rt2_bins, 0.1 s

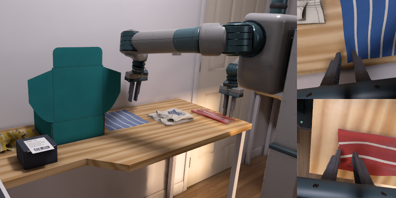R 349 -228 39, 0 0 -100, 100 0 0, 30. L 743 155 88, 17 0 -98, 4 100 1, 27. Base. Camera -497 1156 547, 71 -65 -27, -66 -75 6

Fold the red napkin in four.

0 128 129 126 128 128 128 196 128 128 128 128 128 128 201 128 128 128
